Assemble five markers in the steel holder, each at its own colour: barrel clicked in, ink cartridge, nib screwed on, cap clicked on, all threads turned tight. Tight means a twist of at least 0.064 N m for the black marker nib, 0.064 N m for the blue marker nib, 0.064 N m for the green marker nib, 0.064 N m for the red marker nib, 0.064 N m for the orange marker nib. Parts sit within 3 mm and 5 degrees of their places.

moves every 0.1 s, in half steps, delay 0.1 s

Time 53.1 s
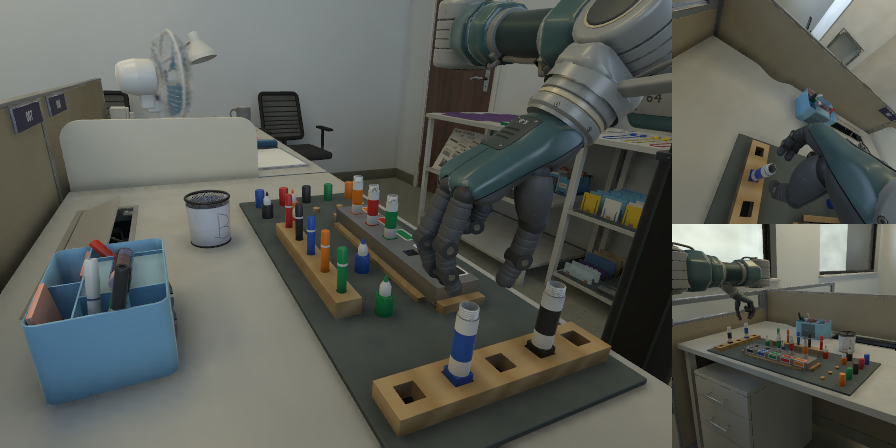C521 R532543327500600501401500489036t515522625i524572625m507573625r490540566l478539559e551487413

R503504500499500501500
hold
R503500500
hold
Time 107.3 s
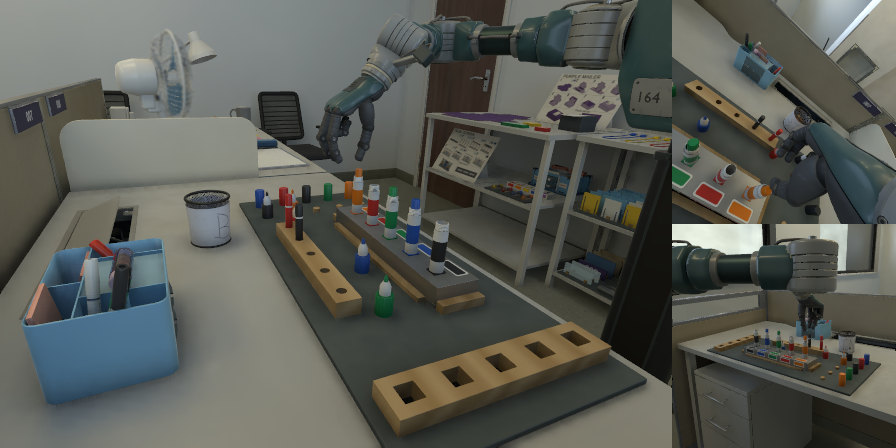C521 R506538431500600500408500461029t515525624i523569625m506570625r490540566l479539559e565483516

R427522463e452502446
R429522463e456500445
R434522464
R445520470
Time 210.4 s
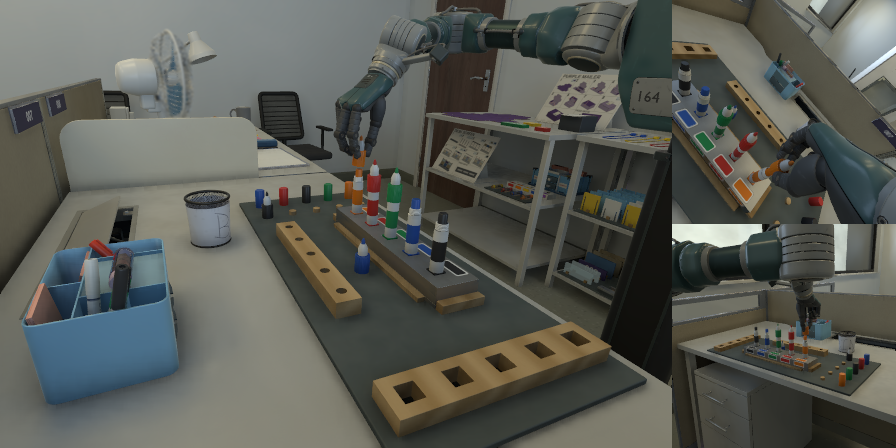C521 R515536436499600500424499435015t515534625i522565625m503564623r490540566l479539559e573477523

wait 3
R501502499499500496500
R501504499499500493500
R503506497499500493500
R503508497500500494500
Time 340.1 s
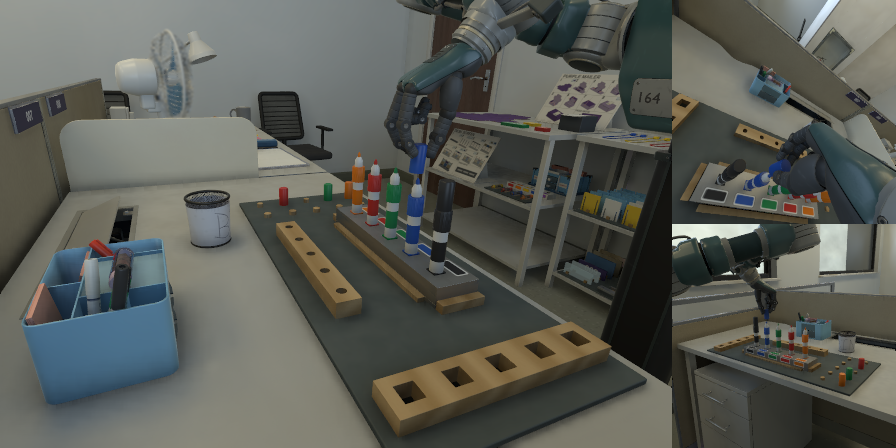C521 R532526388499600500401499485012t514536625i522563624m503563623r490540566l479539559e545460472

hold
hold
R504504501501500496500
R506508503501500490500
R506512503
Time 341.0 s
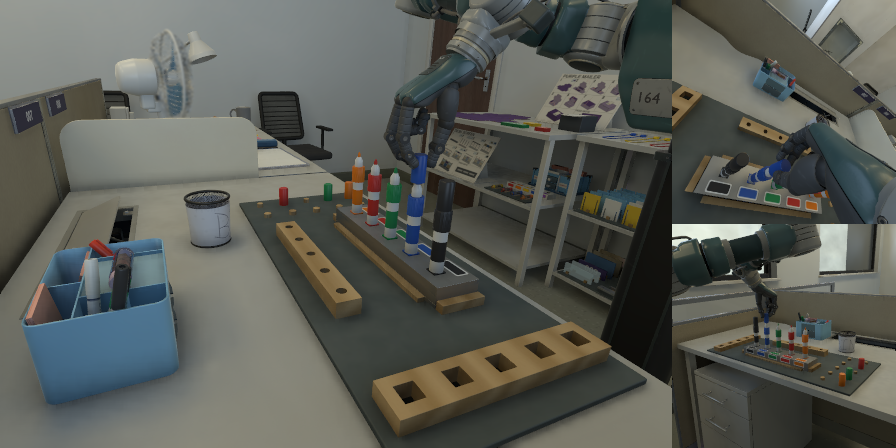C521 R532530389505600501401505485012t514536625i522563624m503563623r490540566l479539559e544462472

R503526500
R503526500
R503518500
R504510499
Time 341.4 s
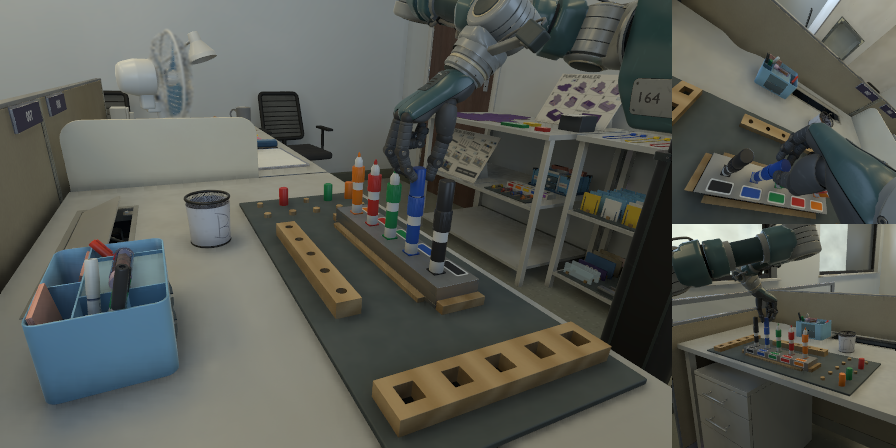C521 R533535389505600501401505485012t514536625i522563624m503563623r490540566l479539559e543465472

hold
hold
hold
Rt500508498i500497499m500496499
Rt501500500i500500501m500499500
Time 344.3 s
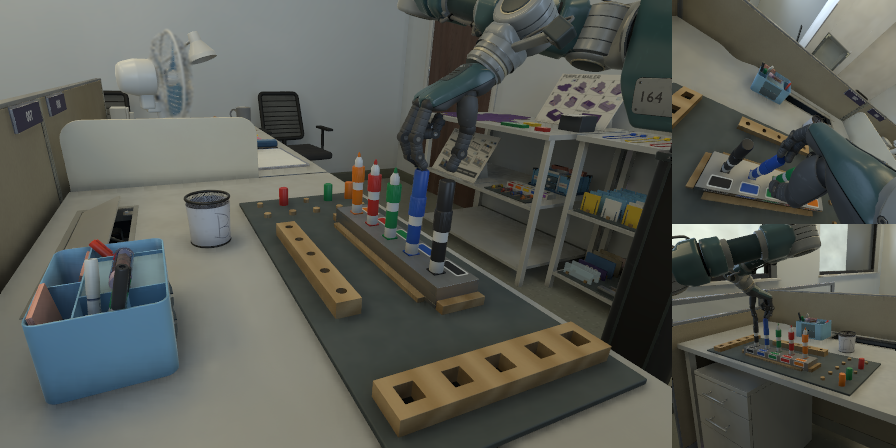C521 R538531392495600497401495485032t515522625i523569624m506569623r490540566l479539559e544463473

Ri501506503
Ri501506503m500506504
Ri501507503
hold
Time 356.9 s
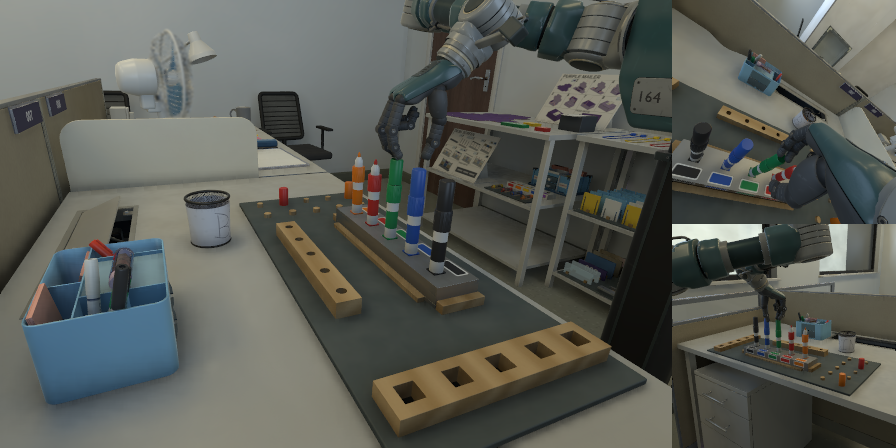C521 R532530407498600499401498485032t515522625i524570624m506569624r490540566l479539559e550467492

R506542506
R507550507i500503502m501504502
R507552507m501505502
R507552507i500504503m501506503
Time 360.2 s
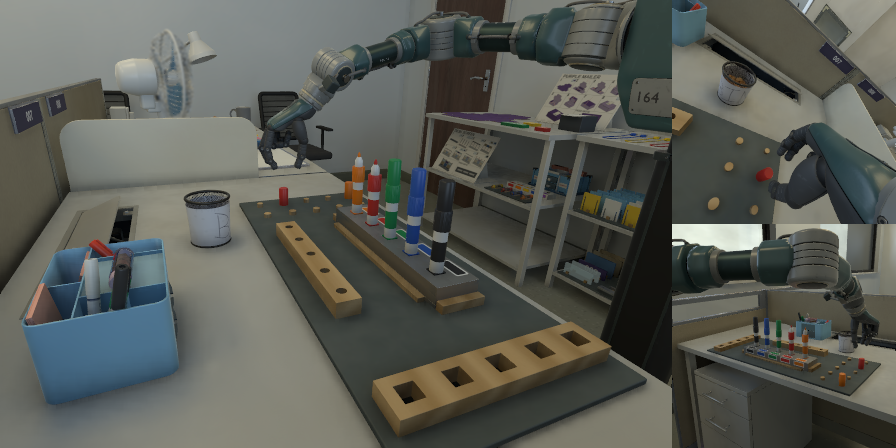C521 R475552468501600500401501485036t515521625i524572625m506573625r490540566l479539559e565481516

R501526499
R501512499
hold
R504500499
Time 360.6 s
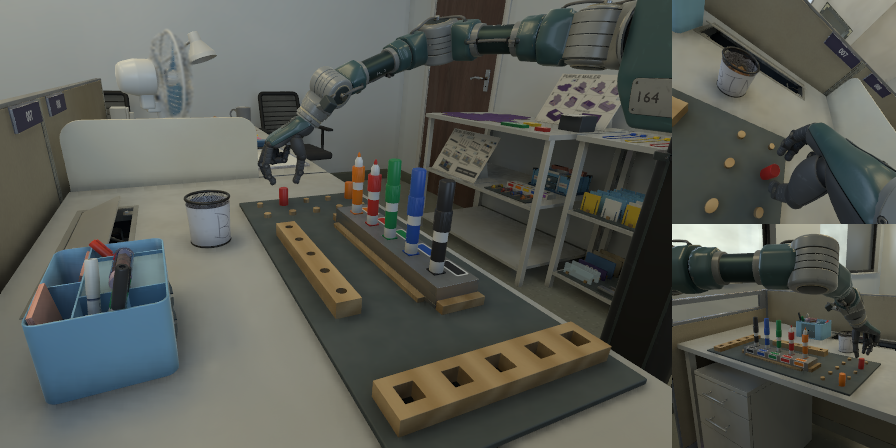C521 R474560469500600500401501485036t515521625i524572625m506573625r490540566l479539559e564483514

hold
hold
hold
R501506499499500501500
R503514497
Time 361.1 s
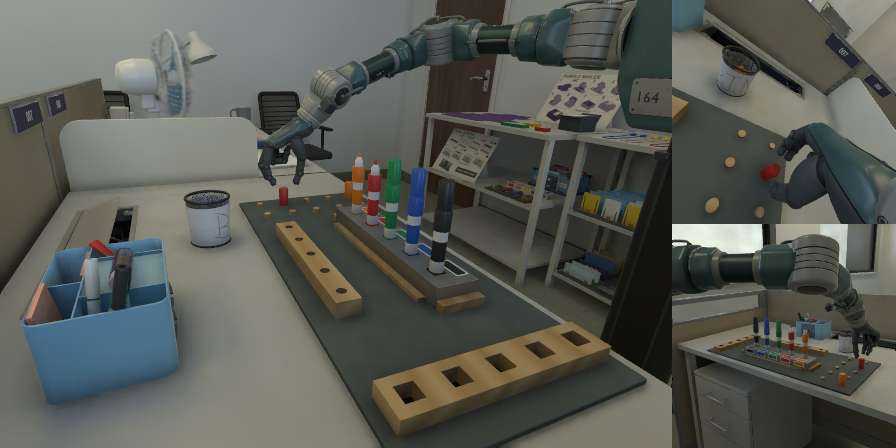C521 R474560469500600500401500485036t515521625i524572625m506573625r490540566l479539559e564483514

R503522497
R503524497
R504524499
R504518499
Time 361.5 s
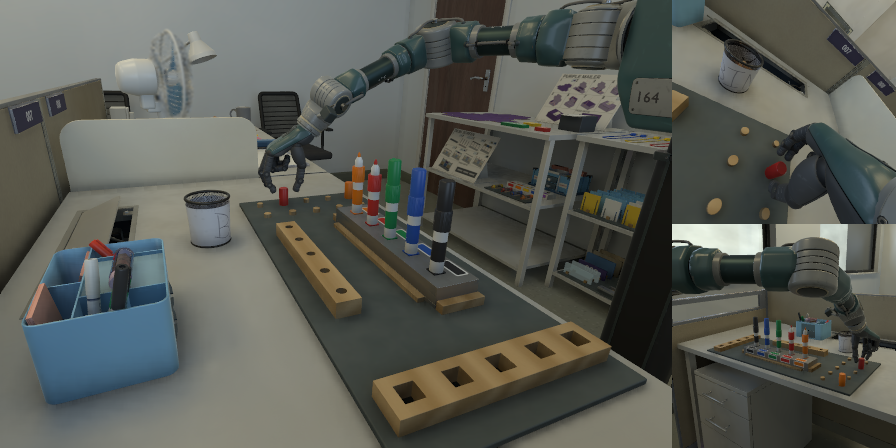C521 R474565469500600500401500485036t515521625i524572625m506573625r490540566l479539559e563484514

hold
R501502499
hold
hold
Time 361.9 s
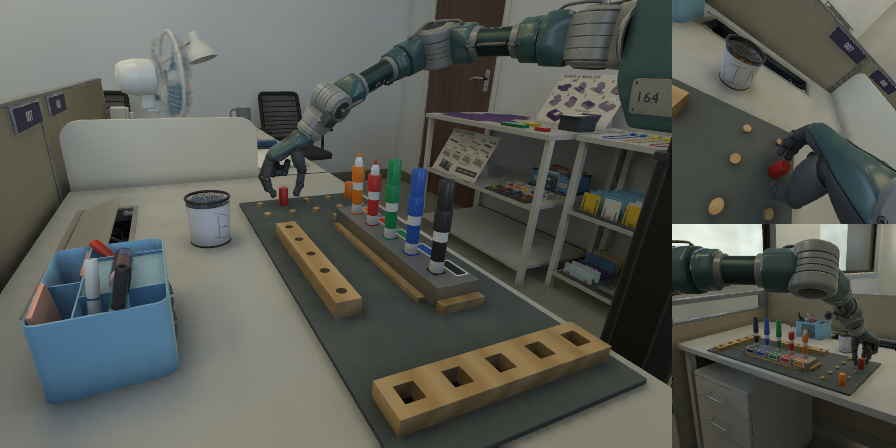C521 R474567469500600500401500485036t515521625i524572625m506573625r490540566l479539559e562485513

Rt500508500i497496501m498495500
Rt500511500i499495500m498494500
Rt500511500i499492498m498492497
Rt501511499i500491498m499492497
Rt502512499i499492498m500492497
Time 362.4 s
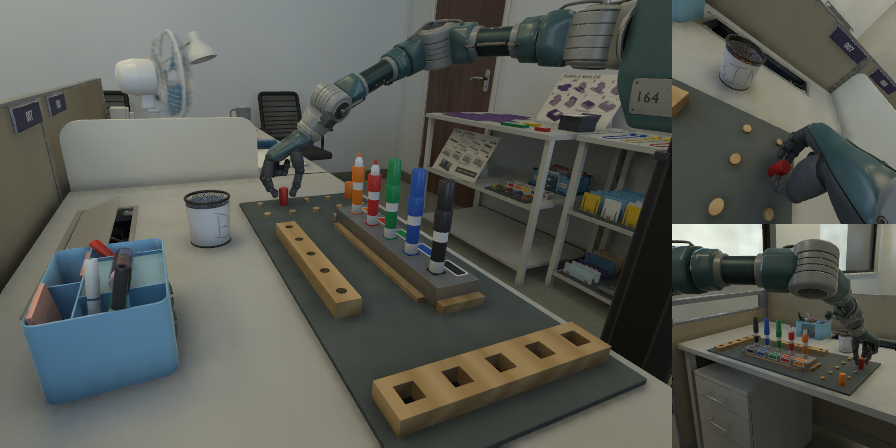C521 R474567469500600500401500485021t515531625i522567625m504567625r490540566l479539559e562485513

Rt502512498i499493499m500493498
Rt501515496i499492497m500492496
Rt500516495
Rt499516495
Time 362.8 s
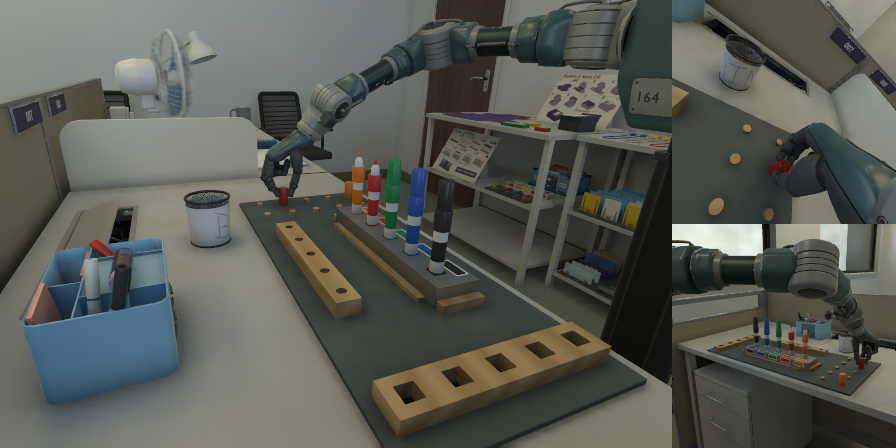C521 R474567469500600500401500485012t517534625i522562624m503562623r490540566l479539559e562485513

Rt498517495m501494497
Rt497517494i500494498
hold
R503494500
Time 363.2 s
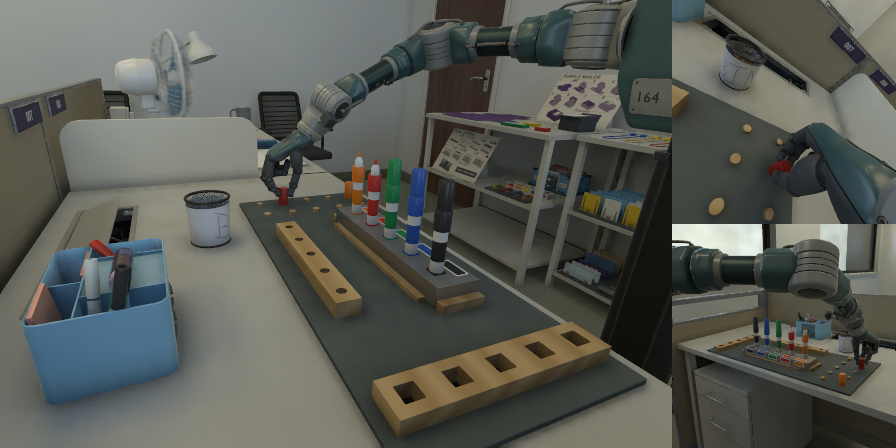C521 R474567469500600500401500485012t516535625i522562624m503562622r490540566l479539559e562485513

R503476500
R506452497
R513428490e514478511
R520412480e514476514
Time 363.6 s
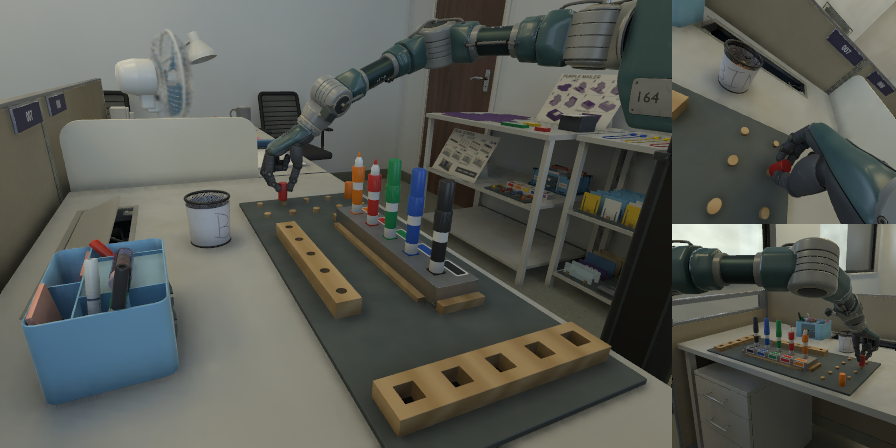C521 R475562469500600500401500485011t515536625i523562624m503563623r490540566l479539559e564484514

R531410466e518476516
R543418455
R554434444
R561448434
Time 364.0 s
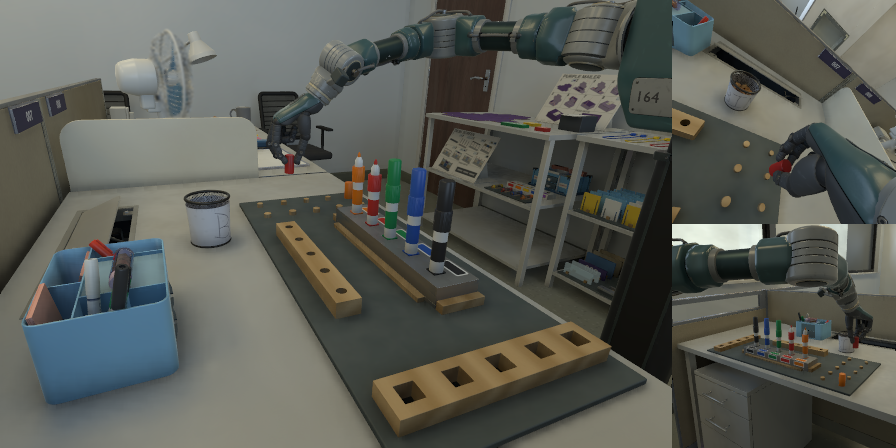C521 R480545462499600500401499485011t515536625i523562624m503563623r490540566l479539559e567479518

R565458430
R565462427
R568466427
R568466427
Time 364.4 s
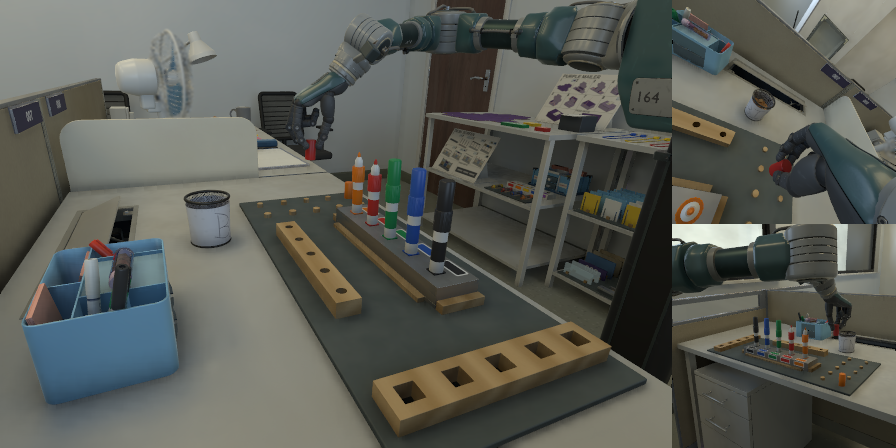C521 R493535448499600500401499485011t515536625i523562624m503563623r490540566l479539559e567477518

R568464427e482478479
R567464425
R568466427
R567468428
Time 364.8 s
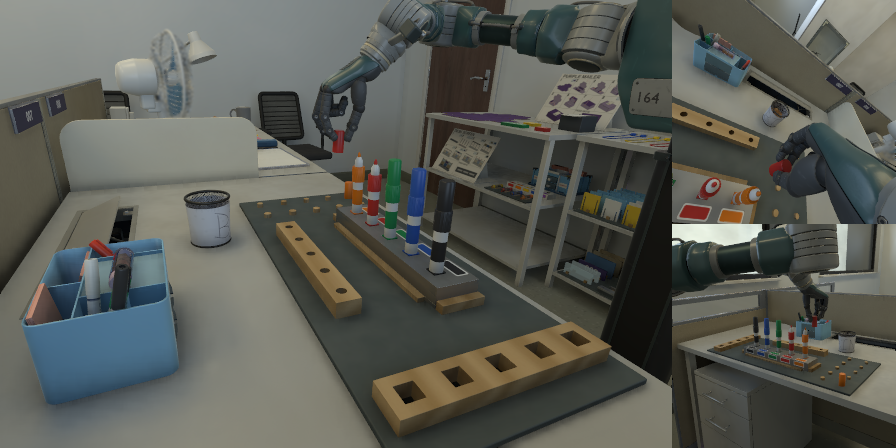C521 R506528433499600500401499485011t514536625i523562624m503563623r490540566l479539559e564473513

R560478435
R550492445
R531508466
R516516485
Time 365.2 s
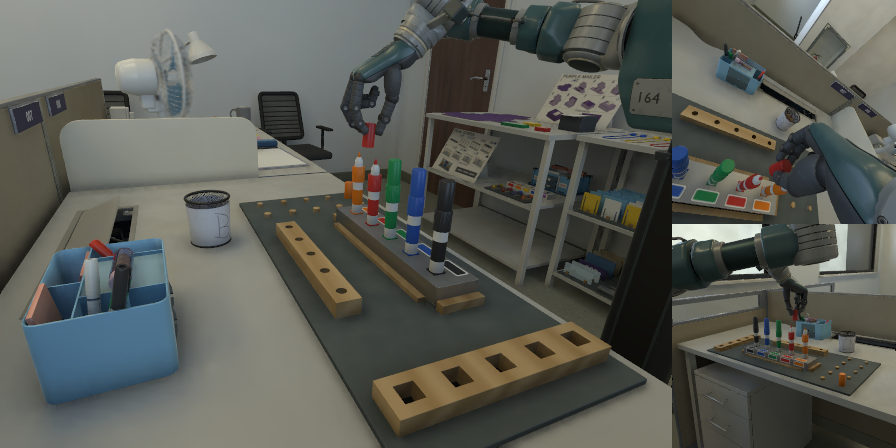C521 R518524420499600500401499485011t514536625i523561624m503563623r490540566l479539559e558469505

R507516496
hold
R501502499
hold
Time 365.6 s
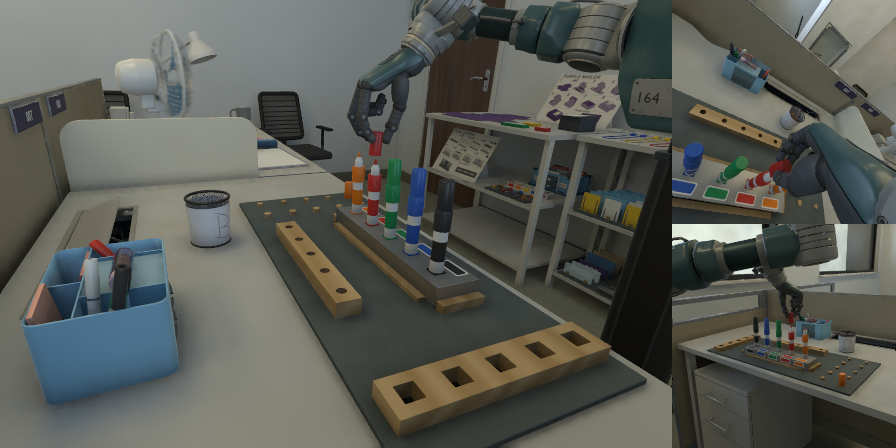C521 R520526418500600500401500485011t514536625i523561624m503564623r490540566l479539559e556470504

hold
hold
R504502504503500497500
R504506507504500493500
R503510506
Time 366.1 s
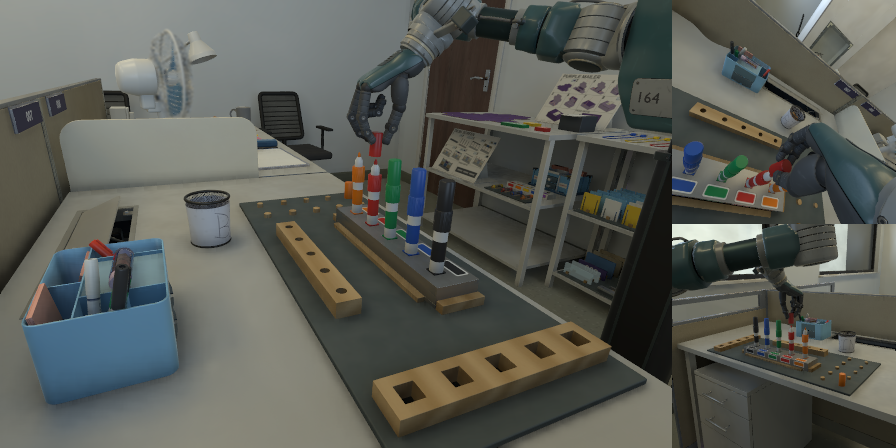C521 R520527419501600501401501485011t514536625i523561624m503564623r490540566l479539559e556470504

R503512503501500496500
R504514501
R503516500
R504520499e499502499
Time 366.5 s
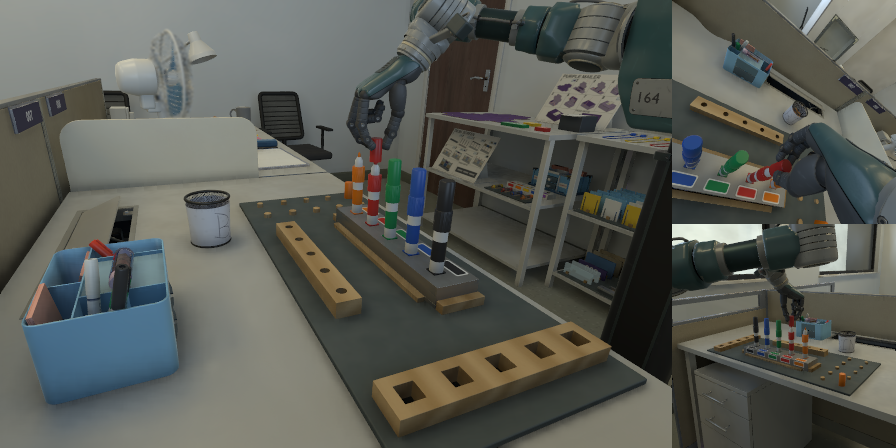C521 R520530420504600502401504485011t514536625i523561624m503564623r490540566l479539559e556470504

R504524499
R503522497
R503520500
hold
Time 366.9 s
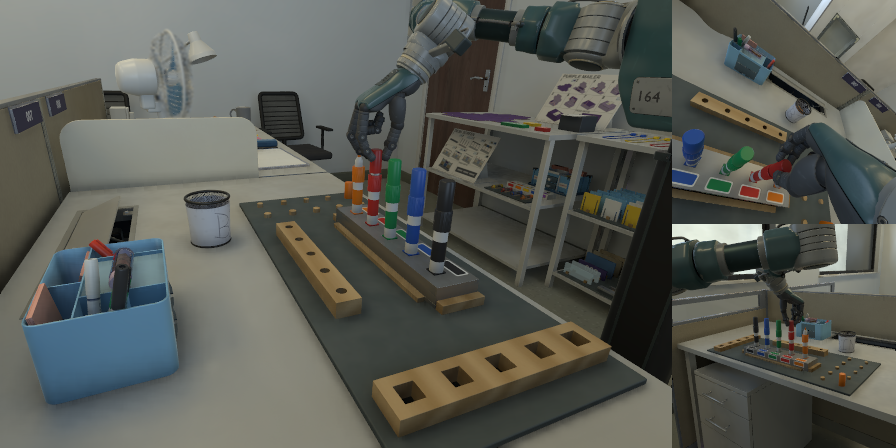C521 R521535419504600502401504485011t514536625i523561624m503564623r490540566l479539559e556471503

R503502500
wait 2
Rt500508497i500497499m500496498
Rt500501500i500499500m500499500
Rt500499500i500501500m500501500
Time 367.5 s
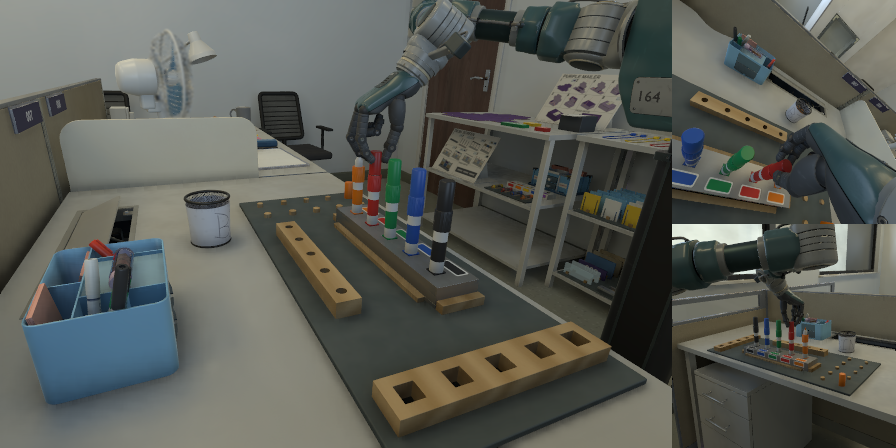C521 R521535420504600502401504485012t514536625i523561623m503564623r490540566l479539559e556472503

Rt500499500i500502500m500502500
Rt500498500i500503500m500503500
Ri500503500m500503500
Rt500489499i500510501m501509501
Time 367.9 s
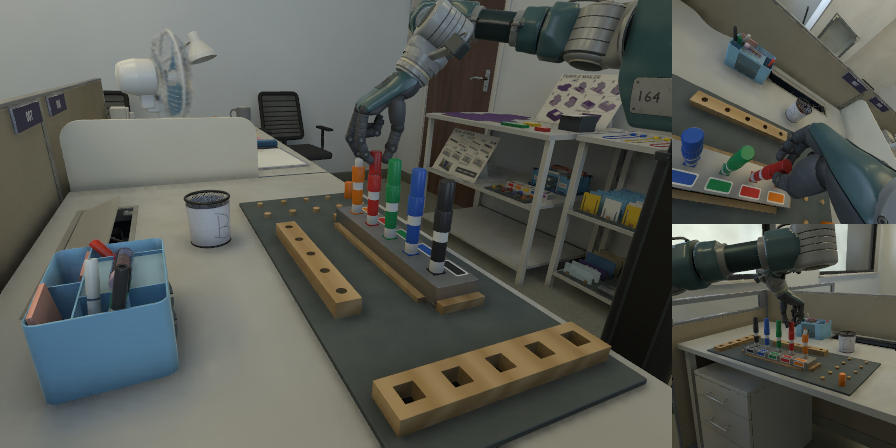C521 R521535420504600502401504485016t514533625i523564624m503566623r490540566l479539559e556472503

Rt500489499m502509502
Ri501506501m503506502
Ri501501501m502501501
R501490499500500503500t501499500i501498501m501498501
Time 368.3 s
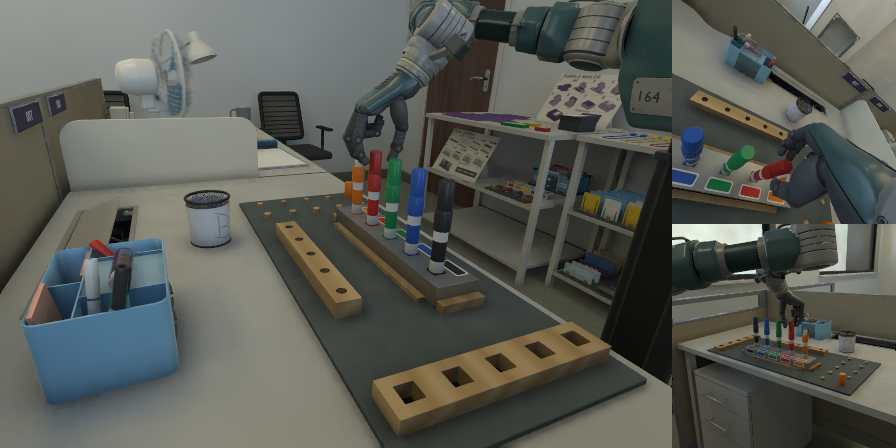C521 R521535420504600502401504485036t514523624i523573625m505575625r490540566l479539559e556472503

R504472499499500504500m501496500
R513462501497500506500i500499500
R527468507497500506500
R530488510
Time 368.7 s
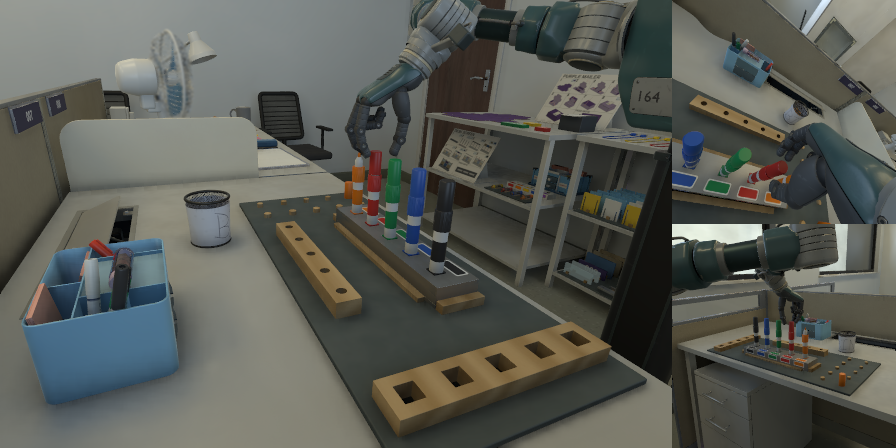C521 R521531420502600501401502485034t515522624i524571626m506572625r490540566l479539559e557471505

R523506509
R513518504
R507522501
R507530504m500501501
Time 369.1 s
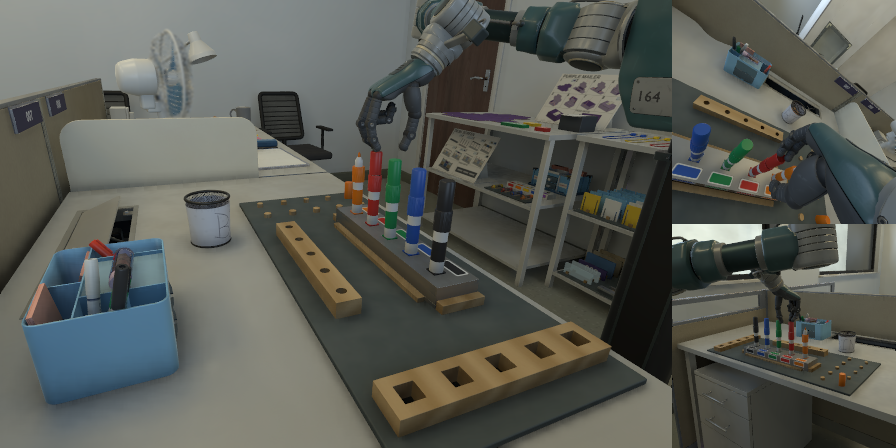C521 R525530421499600499401499485033t515522624i524571625m507571625r490540566l479539559e558471507

R506538506503500497500
R507544507
R508550509m500503502
R508554509i500503502m500504503
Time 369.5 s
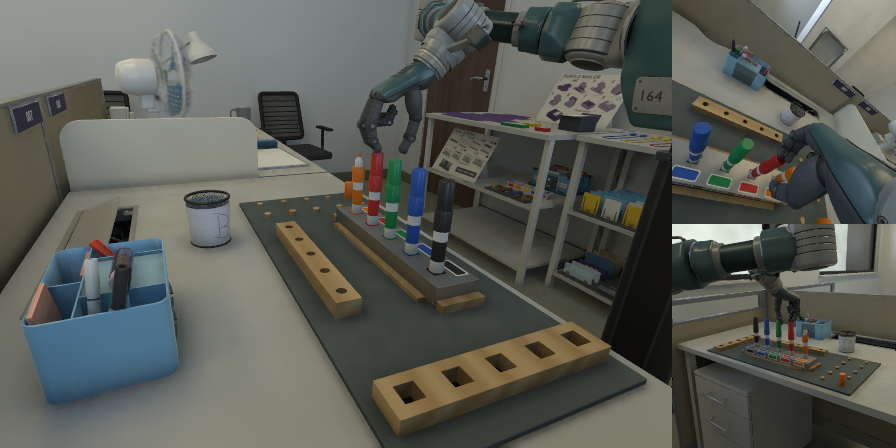C521 R525531421496600498401495484032t515522624i524569624m506569624r490540566l479539559e559473508

Ri500504503m500505503
Ri500505503m500506503
Rm500506504
Ri500505503m500506504
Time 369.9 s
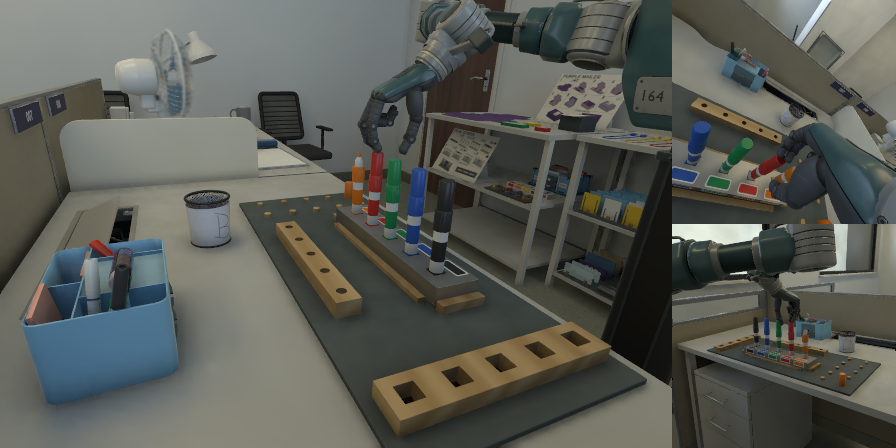C521 R525531422493600497401493484032t515522624i524570624m506569624r490540566l479539559e559473508

Rm500506503
Rm500506503
Ri500504502
Rm500505503
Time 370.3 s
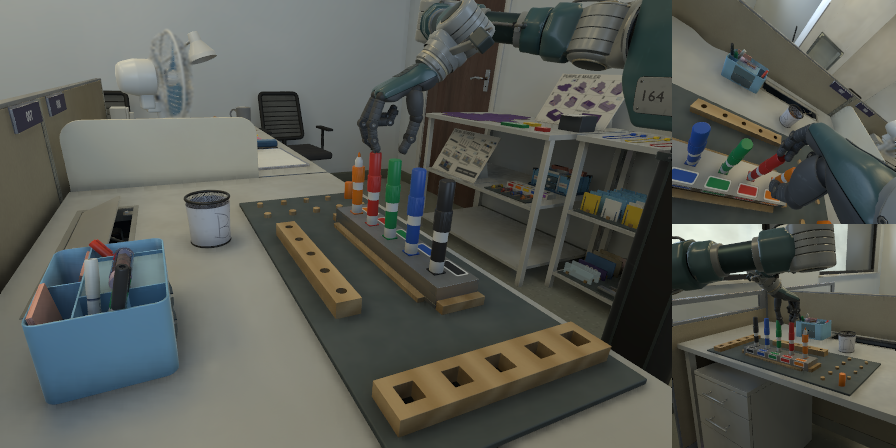C521 R525531422493600497402492484035t515522624i524572626m506572625r490540566l479539559e559473509

Rm500504503
Ri500502501
R508552506t500499500
R506536503i500502500
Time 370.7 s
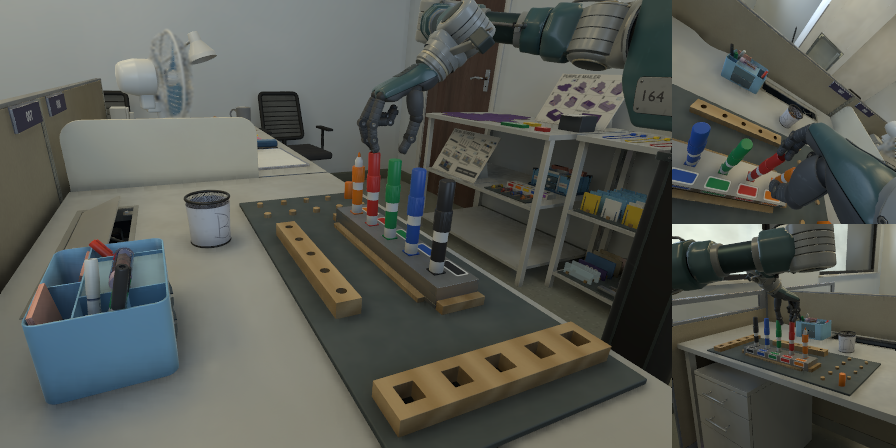C521 R525531422492600497402492484036t515522624i524573626m506573625r490540566l479539559e559473509

R504518501
R501498507i500501500e503486500
R498486521m500503502
R490494552
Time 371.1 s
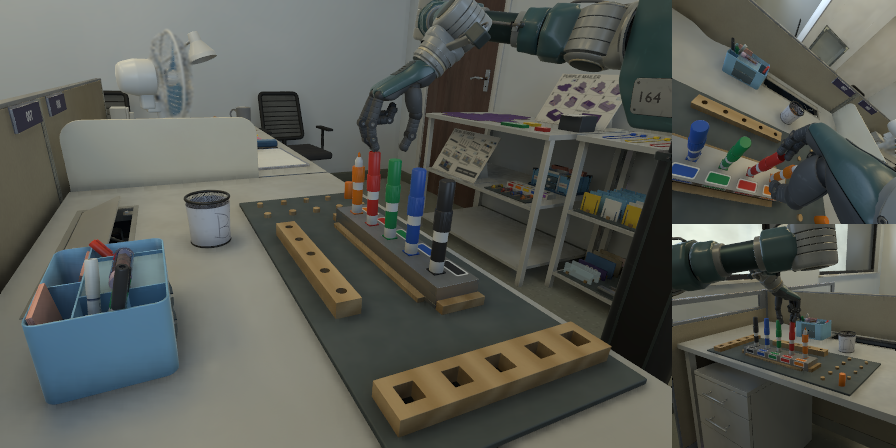C521 R525530423498600500401498484038t515521624i524574626m506575627r490540566l479539559e559472508

R485508582i500498499m500498498
R484518600m500497498
R484520600m500497498
R481520597
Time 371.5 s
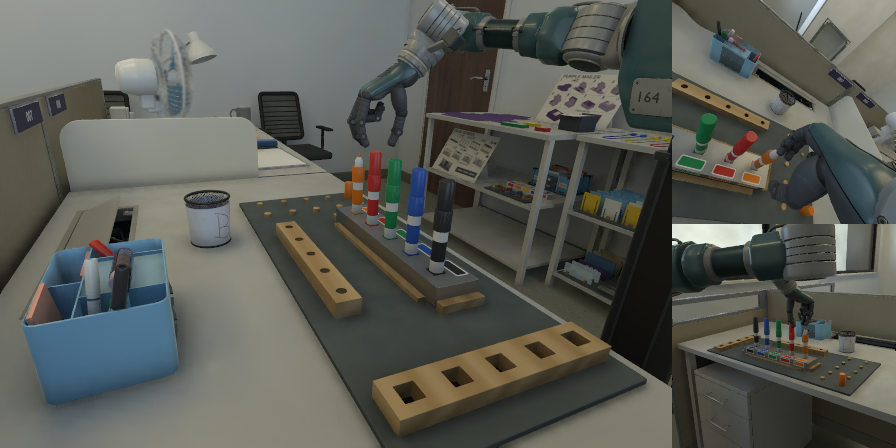C521 R522532440500600500401500485036t515521624i524572625m506573626r490540566l479539559e571477521

R480522596
R481520597
R482522599
R481526597
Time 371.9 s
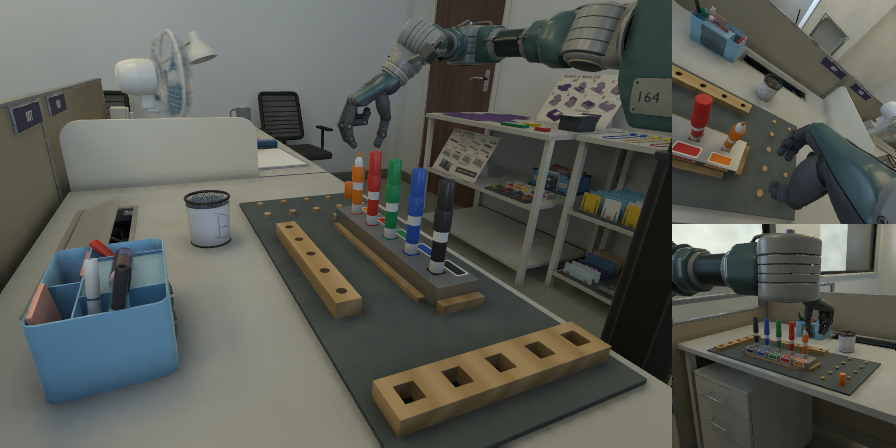C521 R517536461500600500401500484036t515521624i524572625m506573625r490540566l479539559e587484531

R481534592e559524520
R485550582e549522516
R490566566e535516510
R493574544
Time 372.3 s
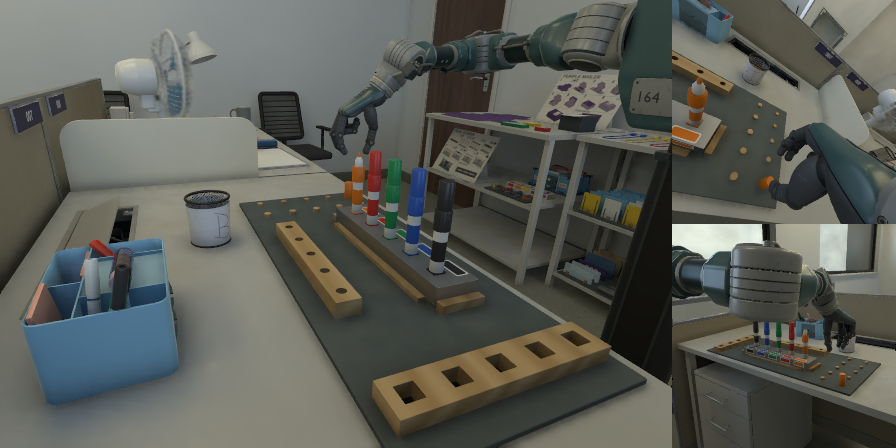C521 R514545479500600500401500484036t515521624i524572625m506573625r490540566l479539559e599488536

R496568524
R500550508
R501532501
R501516499
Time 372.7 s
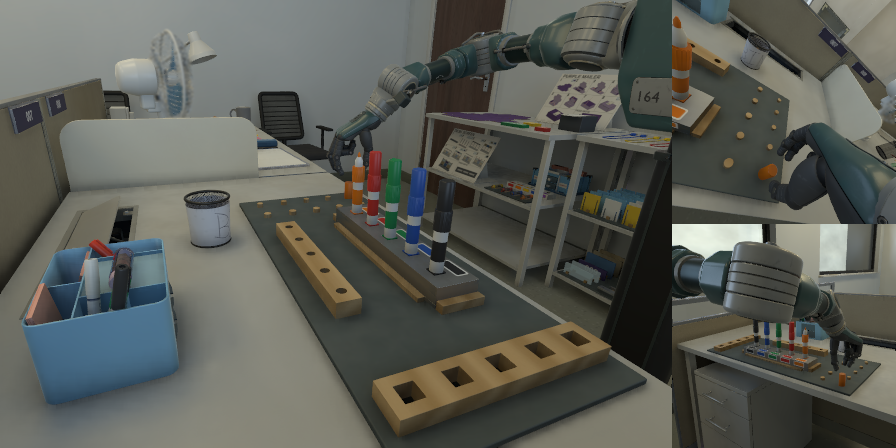C521 R513558484500600500401500484036t515521624i524572625m506573625r490540566l479539559e601489537

R503508500
hold
hold
hold
R501504499
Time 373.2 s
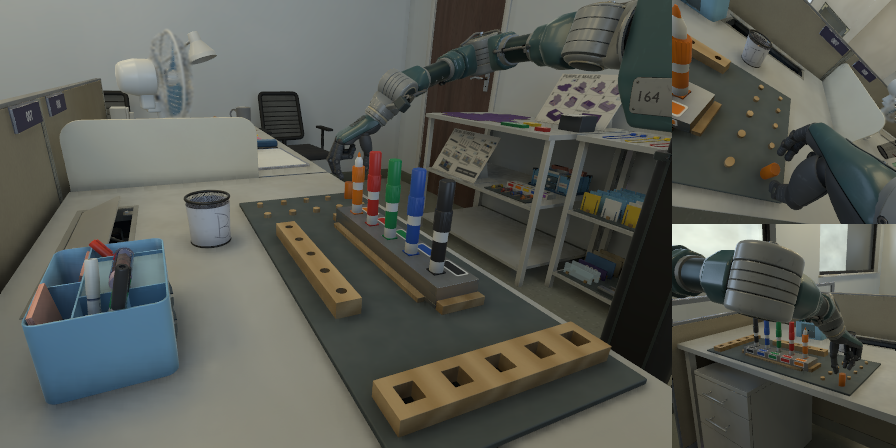C521 R513559484500600500401500484036t515521624i524572625m506573625r490540566l479539559e600488536

R500510497
R500516497
R501518499
R503522497
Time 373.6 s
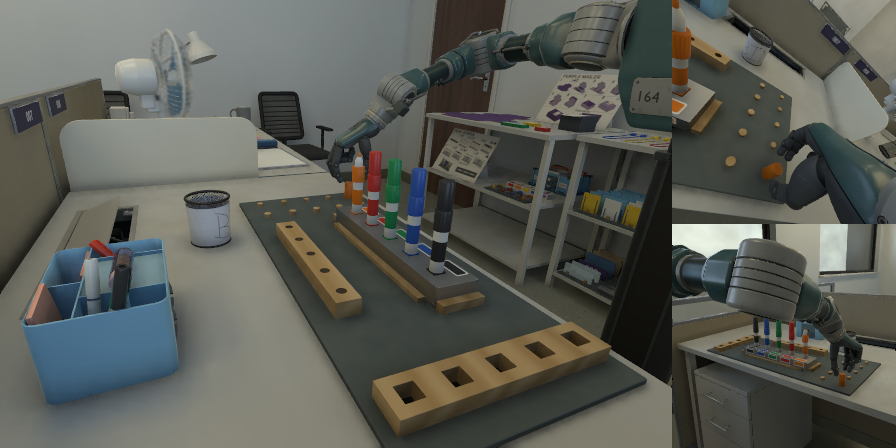C521 R512562484500600500401500485036t515521624i524572625m506573625r490540566l479539559e599488536

R503522497
R503518497
R501514499
hold
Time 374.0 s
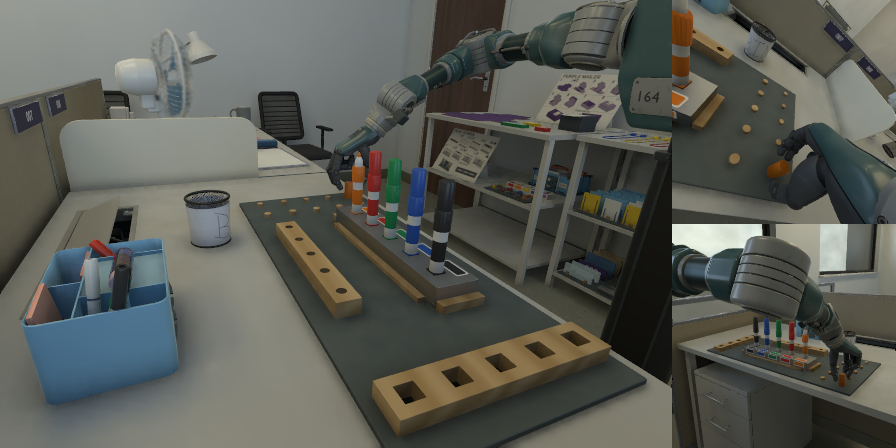C521 R513566484500600500401500484036t515521624i524572625m506573625r490540566l479539559e597487535

hold
hold
Rt500508501i498496501m498496501
Rt500509500i499492498m498492497
Rt500510500i499492498m498492497
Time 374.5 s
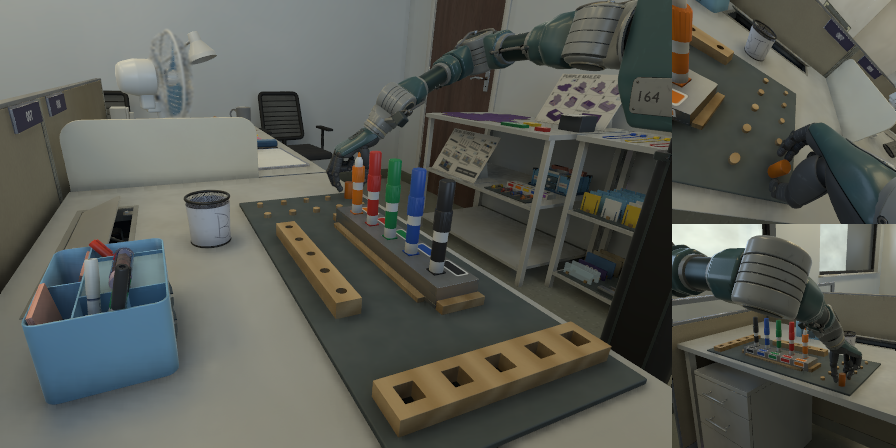C521 R512567484500600500401500485031t515525625i523570626m505571626r490540566l479539559e596487535

Rt501511499i499492498m499492497
Rt502511499i499494499m500493498
Rt502511498i499494499m500494498
Rt501514497i500493498m500493497
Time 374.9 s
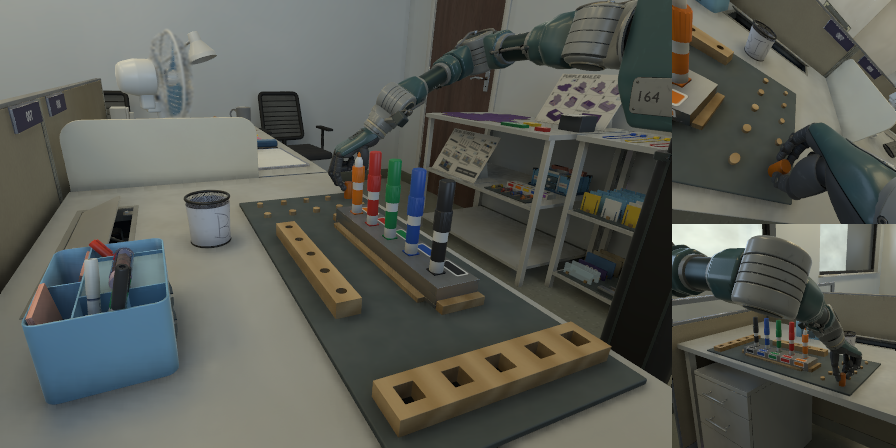C521 R512567484500600500401500484014t516534625i522563624m504562623r490540566l479539559e596487535

Rt501516496m500493497
Rt500516495
Rt499517495
Rt498517495
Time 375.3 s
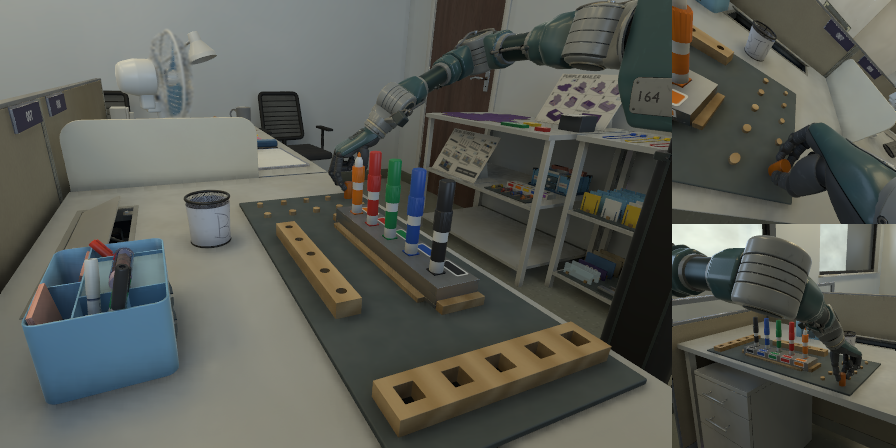C521 R512567484500600500401500484012t516535625i522562624m503561622r490540566l479539559e597487535

hold
R501496499
R503482497
R503462494
